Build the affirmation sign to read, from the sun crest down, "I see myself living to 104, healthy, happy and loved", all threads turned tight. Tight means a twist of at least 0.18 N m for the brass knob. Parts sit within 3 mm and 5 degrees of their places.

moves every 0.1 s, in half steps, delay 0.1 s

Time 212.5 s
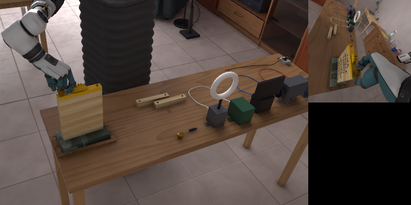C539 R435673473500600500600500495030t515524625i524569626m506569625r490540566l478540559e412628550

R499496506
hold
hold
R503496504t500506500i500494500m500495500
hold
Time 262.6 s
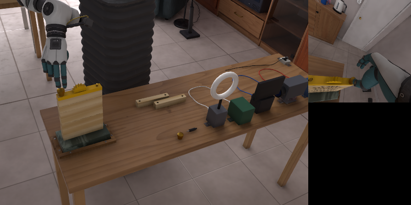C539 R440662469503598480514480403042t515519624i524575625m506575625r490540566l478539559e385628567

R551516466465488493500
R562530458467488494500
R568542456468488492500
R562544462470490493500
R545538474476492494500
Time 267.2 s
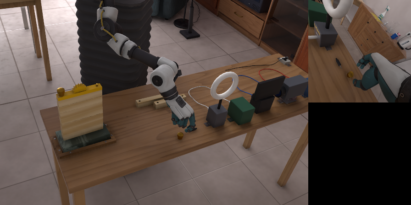C539 R545722489500600500584500446042t515519624i524575625m506575625r490540566l478539559e467659556

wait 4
R501494503
hold
hold
hold
R504510505
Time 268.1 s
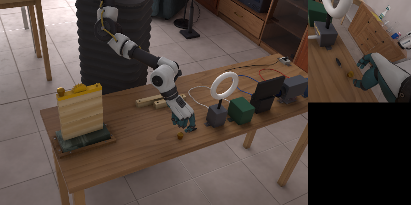C539 R546722489500600500584500446042t515519624i524575625m506575625r490540566l478539559e467659556

R508524506
R508542506
R503550504
R500546504
R500530504
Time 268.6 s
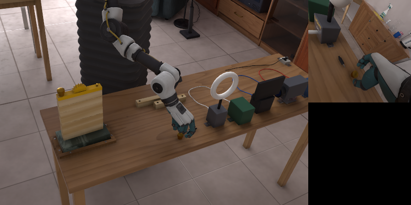C539 R547731490500600501584501446042t515519624i524575625m506575625r490540566l478539559e473660558

R498514504
R499502502
R499496502
hold
hold
Rt500506500i500496500m500495500
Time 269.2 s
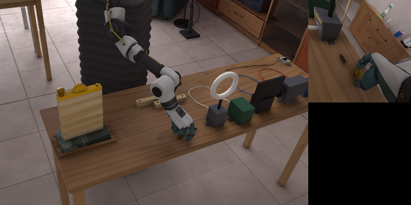C539 R547734490500600500584500446042t515519624i524575625m506575625r490540566l478539559e476660559

hold
Rt500506500i500496500m500495500
Rt500505500i500496500m500495500
Rt500504500i500496500m500495500
Rt500504500i500496500m500495500
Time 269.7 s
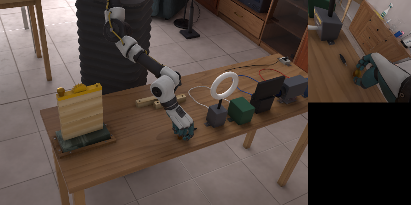C539 R547734490500600500584500446028t515526624i524570625m506568625r490540566l478539559e476660559

Rt500499500i500496500m500495500
Ri500496500m500495500
Ri500496500m500500499
Ri500496500m500501500
Ri500496500
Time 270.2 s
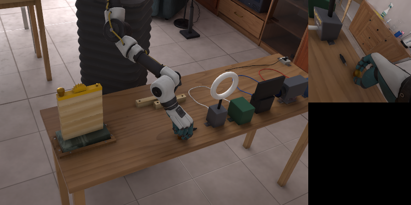C539 R547734490500600500584500446023t515525625i524564625m506564625r490540566l478539559e476660559

Ri500495500
Rt500503500i499499500m500499500
Rt501508498i499498499m500497498r500501498l501501499
Rt501509498i499499499m500497499r500500497l501501497
Ri499497499m500497499
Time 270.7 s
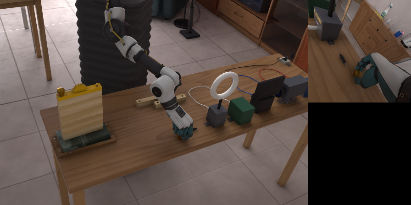C539 R547734490500600500584500446021t515527624i524562625m506563625r490540565l479539558e476660559

Rt500508498i499495498m500496499r500500497
Rt500509498i499494498m500495498r500500497l500500498
Rt500510498l500500498
Rr500500497l500500498
Rt501510498l500501498
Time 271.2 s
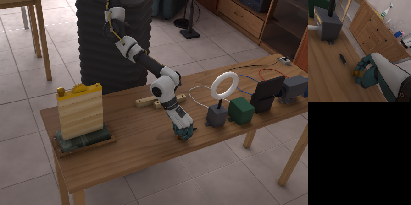C539 R547735490500600500584500446019t515528624i523562625m506563625r491540561l479540555e476660559

R499492502r500501497l500501498
R499480502
R499462502498498499500l500501498
R498434504497492496500r499501499
R496414507496482491500
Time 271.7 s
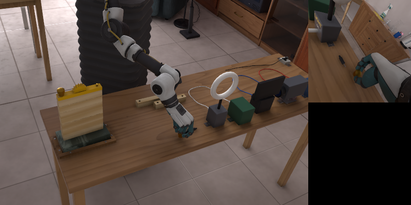C539 R547730490500600500585500447019t515528624i523562625m506563625r491541557l478541552e474660559

R494410511494474486500
R494418512493468483500t501512497i499493498m499495498r500501499
R494426515493464483500t501514496m499494498
R498428517493462483500r500501499
R500430522495464484500i499493498m500494498r500501499
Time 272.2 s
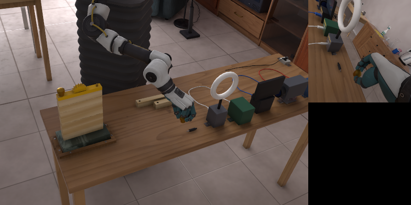C539 R546711492513599496594486469019t515528624i524561625m506563625r490542556l478542551e456654550

R501430525498464486500
R503428529500462487500
R504426531500462487500
R508424536499462488500
R510422541500460491500
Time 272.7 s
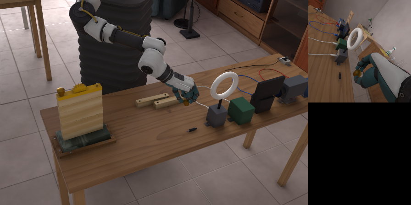C539 R547694499526597500597474501019t515528624i524561625m506563625r490543556l478542551e446639540

R515422546503460495500
R522422549502460496500
R528428550500460500500
R534436551498460504500
R543444552499460506500
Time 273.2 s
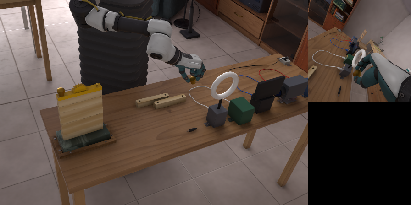C539 R552676510527596509590472533019t515528624i524561625m506563625r490543556l478542551e448629535

R549452550498462508500
R554460548494462511500
R555468546492462512500
R559472546492464512500
R560476545489464512500
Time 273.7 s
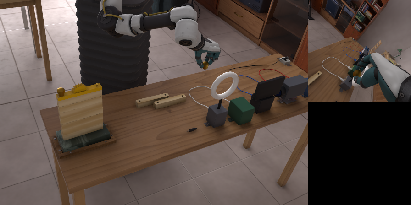C539 R565667522516598513576480562019t515528624i524561625m506563625r490543556l478542551e473641541

R563480544487464511500
R564484542487464511500
R562488541486466511500t500513497
R558490537486470511500
R546494528487476507500
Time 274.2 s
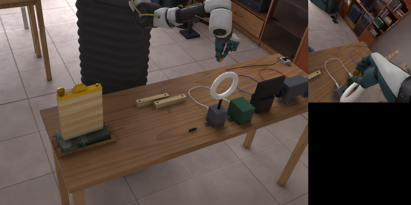C539 R582664532502600504553495585019t514528624i524561625m506563625r490543556l478542551e511635557

R530494520491484504500
R512496511495492502500
hold
hold
hold
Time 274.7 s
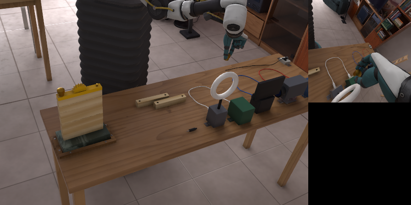C539 R586664535500600500546500589019t514528624i524561625m506563625r490543556l478542551e518630560

hold
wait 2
R496496507
hold
R495496504
hold
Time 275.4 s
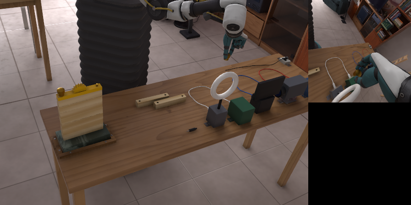C539 R586664535500600500546500589019t514528624i524561625m506563625r490543556l478542551e518631560

hold
hold
B500500498
B500500490
B500500479
B500500468
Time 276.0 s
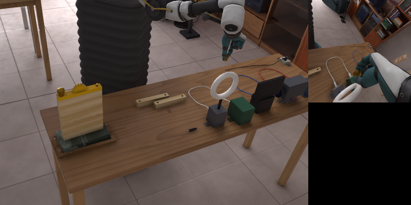C539 R582664531500600500549500587019t514528624i524561625m506563625r490543556l478542551e515631559

B500500458
B500500449
B500500441
B500500434
B500500429
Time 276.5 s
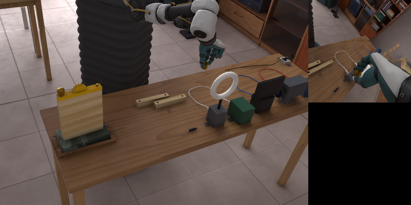C539 R559664513500600500564500577019t514528624i524561625m506563625r490543556l478542551e500631553

B500500425
B500500422
B500500422
B500500423
B500500426
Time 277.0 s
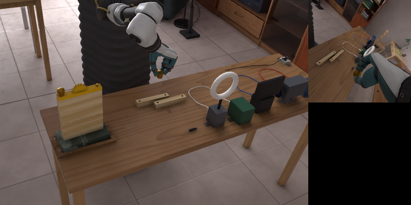C539 R515664494500600500583500556019t514528624i524561625m506563625r490543556l478542551e470631549

B500500431
B500500437
B500500444
B500500452
B500500462
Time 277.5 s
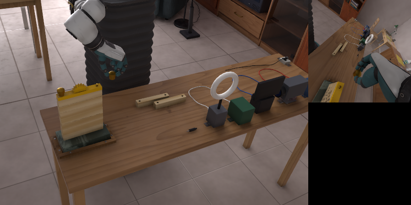C539 R474664488500600500594500534019t514528624i524561625m506563625r490543556l478542551e444631553

B500500473
B500500483
hold
hold
R503498504 B500500500
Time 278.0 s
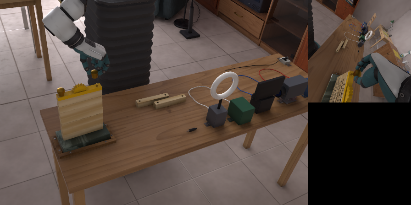C539 R462664489500600500596500527019t514528624i524561625m506563625r490543556l478542551e435631556

R506506505
R508516506
R508520506
R506520505
R504516505
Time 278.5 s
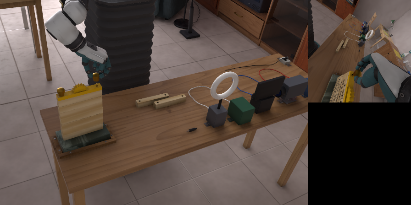C539 R463667489500600500596500527019t514528624i524561625m506563625r490543556l478542551e435632557

R503512504t502514496m500493497
R503504504
hold
hold
hold
R500496504
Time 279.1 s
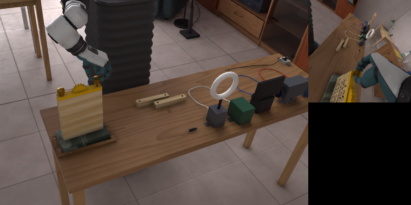C539 R464670489500600500596500527019t515528624i524561625m506563625r490543556l478542551e435633557

hold
R500498504
R501500503
R501502503
R503502504
R502504505
R502504505
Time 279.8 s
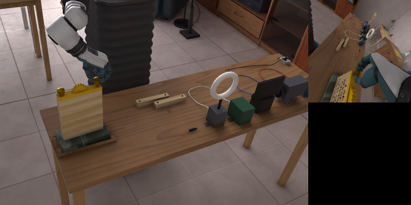C539 R464672489500600500596500527019t515528624i524561625m506563625r490543556l478542551e436633557

R500502504
hold
hold
R501498503500530500500
R501498503500560500500
R501498503500582500500
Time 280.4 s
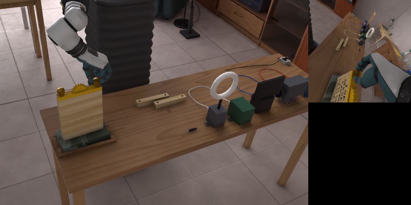C539 R464672489500600500598500521019t515528624i524561625m506562624r490543556l478542551e434636558

R501498503500596500500
R503498504500604500500
R503498504500608500500
R503498504498608499500
R501498503498610499500
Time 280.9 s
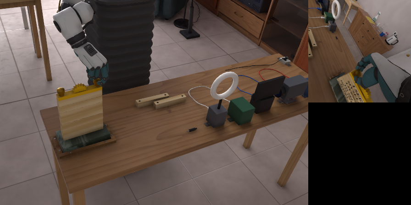C539 R464672489500600501577500437019t514528624i524561625m506563624r490543556l478542551e428657574

R501498503499610502500
R501498503499610502500
R501498503499610502500
R500498504500610500500
R500498504502610501500
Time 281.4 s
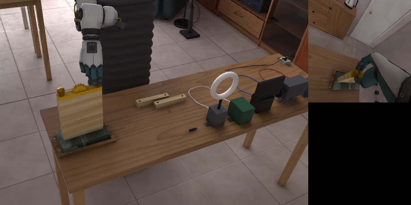C539 R464673489501600500505500400019t514528624i524561625m506563625r490543556l478542551e444661581

R500498504501610503500
R500498504501610503500
R502498505499610502500
R502498505499606502500
R502498505501604503500
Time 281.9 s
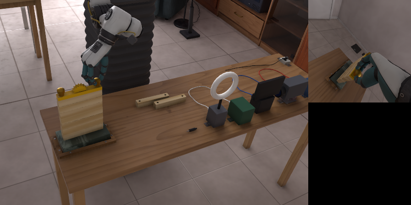C539 R464673489501600500422501437018t514529624i524561625m506563625r490543556l478542551e460652577

R500498504502586501500
R501496507502550501500
R501496507500518500500
hold
hold
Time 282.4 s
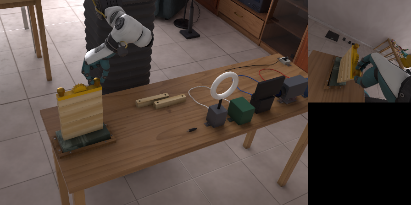C539 R464673489500600500401500490019t515529624i524562625m506563625r490543556l478542551e466637568

R502498505t501511497i499494498m499494498
R503498504500496500500t500505499i500497499m500497499
R503498504500494500500t500499500i500501500m500501500
R502498505500484500500t500497500i500503500m501503500
R501498503500456500500t500496500i499504500m500504500
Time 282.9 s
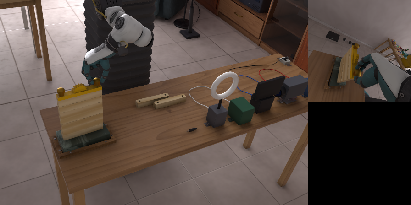C539 R464673489500600500401500488020t515528624i525563625m506564625r490543556l478542551e466638568

R501498503500424500500
R501496503500402500500t500499500
R500494504500396500500i500502500m500501500r500499502l500499501
R498494504500394500500i500502500r500498506l500498505
R499496502500392500500m500501500r500499505l500499504
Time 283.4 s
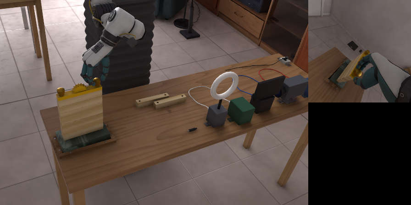C539 R464673489501600501427501432027t515525624i524567625m506568625r490543556l478541551e460653578

R501496503500392500500r500499503l500499503
R501496503498392499500r500498503l501498503
R501496503498392499500r500498504
R501496503500392500500r500499503l501499503
R501496503500392500500r500500502
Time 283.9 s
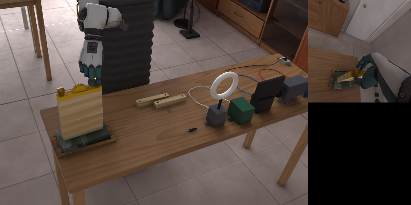C539 R464673489500600500511500401028t515525624i524568625m506568625r490539563l479538557e442661581

R501496503501392498500
R501496503501392498500r500501501l500501501
R501496503501392498500r500501501
R501494503501392498500
R501494503501394498500
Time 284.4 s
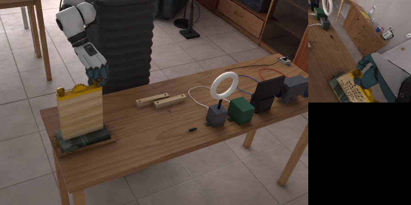C539 R464673489499600500586501450028t515525624i524568625m506568625r490540566l479539559e427653571

R501494503501406498500
R501494503500418500500
R502494505500432500500
R502494505500456500500
hold
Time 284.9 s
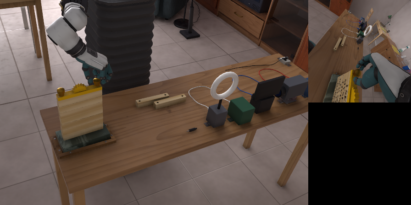C539 R464673489500600500597500524028t515525624i524568625m506568625r490540566l479539559e435634558

hold
hold
hold
hold
R500496504t500504500i500495500m500496500
hold
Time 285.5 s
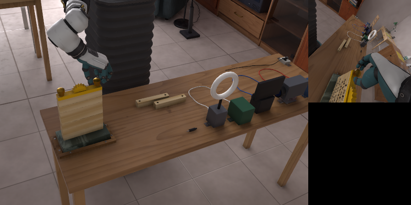C539 R464673489500600500595500532028t515525624i524568625m506568625r490540566l479539559e437631556

Rt500504500i500495500m500496500
R500496504500504500500t500499500i500495500m500496500
R500496504500506500500i500499500m500496501
R500496504500514500500m500498500
R498498504499538502500t501507499i499497499m500499499
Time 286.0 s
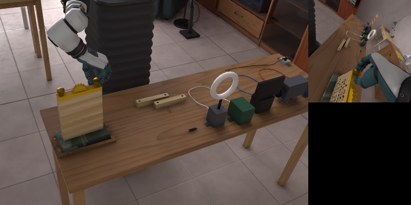C539 R464672489500600500595500530022t515526624i524563626m506563625r490540566l479539559e436632557

R498498504499562502500t501512497i499494498m500497497r500500497l500500498
R500498504498580499500t501512497m500496498l501500497
R501496503498596499500t501512497i499493498m500494498r500500497
R501496503500608500500t502512497i499492498m500493498r500500497l501501497
R501496503500616500500r500500497
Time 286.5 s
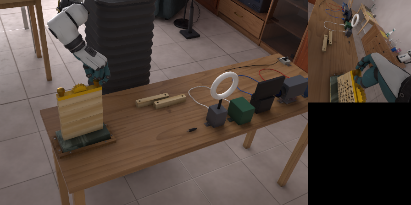C539 R463673489500600500597500476019t514529624i524563625m506564625r490540563l479539557e427648566

R501496503500618500500r500500497l500500498
R501496503500620500500r500500497l500500498
R501496503500620500500
R500496504499620502500r500501497l500501498
R500498504499620502500
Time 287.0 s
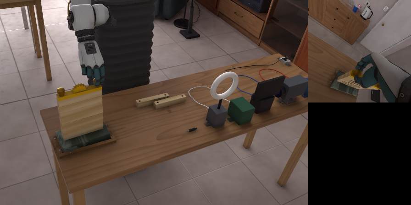C539 R464673489501600500522500402019t515529624i525562626m507564625r491540559l479540553e441662581

R500498504501620503500
R500496504501620503500t502512497r499501499l500501499
R500496504501620503500
R500496504501620503500
R500496504502614501500i498492497r500502499
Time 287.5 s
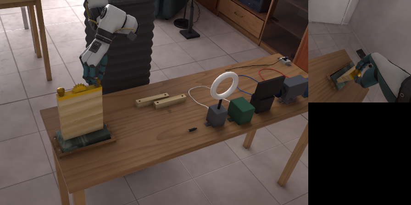C539 R464673489501600500435500424019t515529624i525562626m507563625r490542557l478541552e458655579

R500496504500602500500
R499496506499568502500
R499496506499530502500
hold
hold
